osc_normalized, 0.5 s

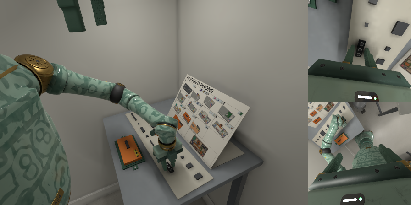R 344 54 598, 0 0 -100, 0 -100 0, 110. L 465 211 25, 0 0 -100, 90 44 0, 29. Base. Camera 448 -245 603, -4 87 -50, 100 -1 -8

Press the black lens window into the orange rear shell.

[0.000, 0.000, 0.000, 0.000, 0.000, 0.000, -1.00, 0.004, 0.001, -0.001, 0.000, 0.000, 0.000, 0.78, 0.000, 0.000, 0.000]
